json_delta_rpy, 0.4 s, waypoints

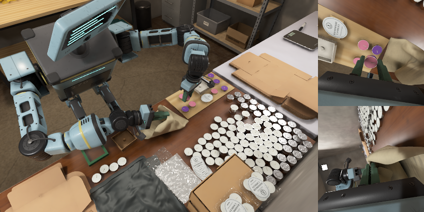R 569 176 108, 29 92 -25, -8 -24 -97, 3. L 528 340 83, -9 -8 -99, 22 -97 6, 36. Base. Camera 988 -159 789, -53 38 -76, 60 80 -2

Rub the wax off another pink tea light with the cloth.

{"right": {"position": {"x": -0.2, "y": 0.0, "z": -1.1}, "rotation": {"roll": -0.2, "pitch": 0.1, "yaw": -0.1}, "grip": 0.04}, "left": {"position": {"x": -50.5, "y": 59.9, "z": -15.5}, "rotation": {"roll": 3.1, "pitch": -4.0, "yaw": -40.9}, "grip": 0.29}}
